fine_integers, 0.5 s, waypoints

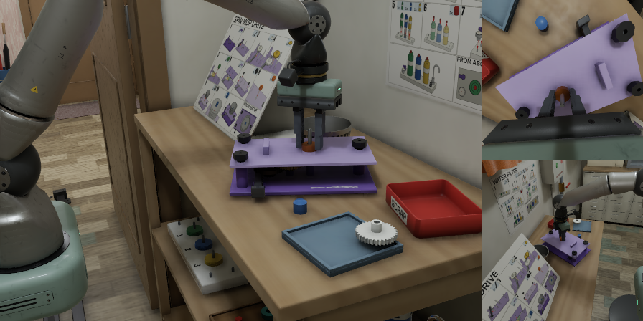R 582 -75 879, 0 0 -100, -68 74 0, 27. Base. Camera 128 -935 1214, 32 88 -35, 93 -36 -5
58231,-7530,87889,-11417,29256,9,2672,0,0,0

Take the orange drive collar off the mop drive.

58264,-7963,93878,-11420,29263,23,0,1,21,0
